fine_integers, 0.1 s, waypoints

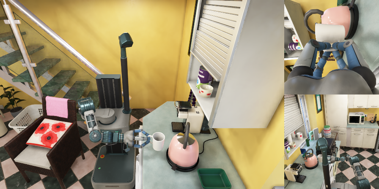R 411 344 1064, -8 99 -13, -70 -15 -70, 14, tips 0 -16 156, 16 0 156, 0 17 156, -16 0 157. Camera 1165 311 1862, -86 0 -52, 0 100 0
41148,34424,106435,-16360,6035,6456,1370,0,-1613,15566,1589,0,15612,0,1656,15615,-1642,0,15672

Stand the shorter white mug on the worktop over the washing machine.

41371,33533,100020,-16382,5742,6691,0,-100,93,14568,-1510,0,13517,-200,-1342,13616,1516,0,13530
